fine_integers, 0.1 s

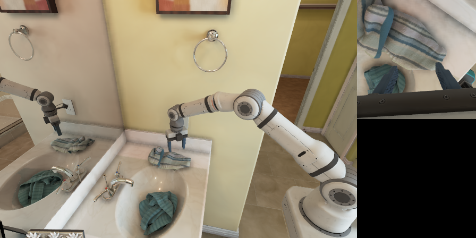R 690 -280 1003, 0 0 -100, -82 -57 0, 71. Camera 499 548 1694, 18 -84 -51, -98 -21 0
69017,-27983,100277,-27794,14612,82,7064

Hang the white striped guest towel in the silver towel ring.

68596,-27933,100144,-26412,16977,83,7064
